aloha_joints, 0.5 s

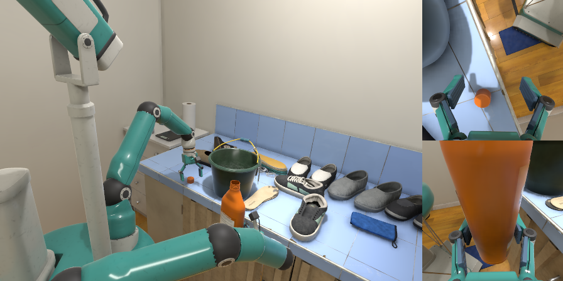R joints -12 73 65 55 80 50, 482 149 85, -48 85 -22, 87 49 0, 60. L joints 54 23 91 -1 54 57, 343 552 64, 10 -19 -98, -93 -37 -2, 90. Torso joints 558. Camera 296 -619 744, 11 92 -37, 99 -10 5
[0.938, 0.409, 1.595, -0.015, 0.951, 0.999, 0.94, -0.213, 1.280, 1.141, 0.956, 1.404, 0.870, 0.63, 0.558]

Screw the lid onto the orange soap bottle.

[0.939, 0.507, 1.427, -0.242, 0.949, 1.103, 0.94, -0.213, 1.281, 1.140, 0.955, 1.406, 0.871, 0.52, 0.558]
